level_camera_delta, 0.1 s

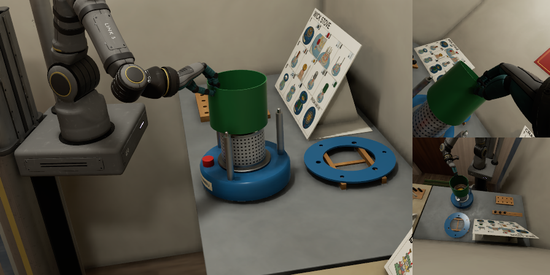R -35 465 1119, 53 78 32, 66 -62 43, 0, tips 12 35 104, 20 46 105, 7 45 106. Base. Camera 734, -5 46 89, 99 10 0

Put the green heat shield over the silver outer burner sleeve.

R501508496502501495500t503516494i498492496m497488492
